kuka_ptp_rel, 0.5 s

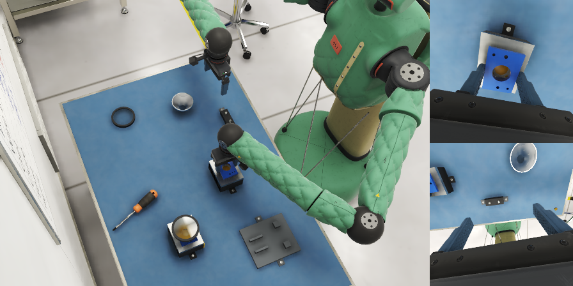R joints 88 43 -71 121 -83 105 -101, 630 -122 248, 0 0 -100, 0 -100 0, 110. L joints 81 42 -83 112 84 -93 -27, 715 127 80, 0 0 -100, 100 -9 0, 57. Torso joints 580. Base. Camera 1253 829 1766, -28 -41 -87, -87 49 5

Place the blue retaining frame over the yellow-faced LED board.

L: PTP_REL {A1 -0.45, A2 0.00, A3 -0.19, A4 0.08, A5 -0.48, A6 0.33, A7 0.07}
L: GRIP(50.6)
